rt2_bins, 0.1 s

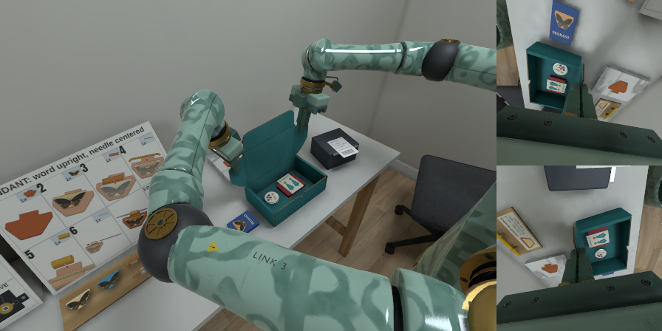R 584 -99 970, 1 25 -97, -100 9 1, 2. L 588 151 970, 3 -27 -96, 100 8 0, 2. Base. Camera 160 382 1430, 61 -39 -69, -61 -79 -10

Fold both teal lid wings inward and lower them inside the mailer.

0 125 129 128 128 128 104 255 125 127 128 128 129 153 254 128 128 128
